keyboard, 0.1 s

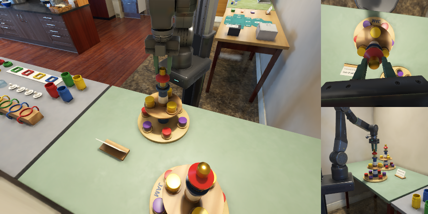R 2 314 502, 0 100 0, 98 0 -19, 35. Base. Camera 626, -2 72 70, 100 3 0

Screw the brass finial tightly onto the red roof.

> q11
